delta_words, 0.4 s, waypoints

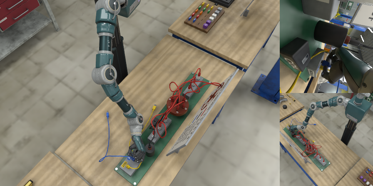R -105 1316 387, -55 43 -71, 79 1 -61, 6, tips 18 32 106, 19 60 108, 6 46 62, -10 43 56, -22 41 51. Base. Camera 2181, -4 85 53, 100 5 0

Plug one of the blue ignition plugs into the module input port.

R down 2 away 1 tipaway 2 tipright 2 close 6t501517490i503481488m500500500r499500499l500500500 B500500502
